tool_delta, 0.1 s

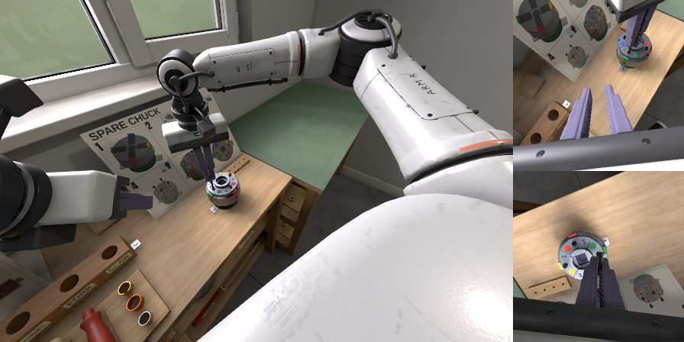R -132 350 329, -1 100 1, -91 0 -42, 5. L -219 263 178, -4 84 55, 100 0 7, 23. Base. Camera 505, 0 71 70, 100 0 0

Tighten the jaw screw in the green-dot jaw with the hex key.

R500500502500500513495 L500500500 B500500500
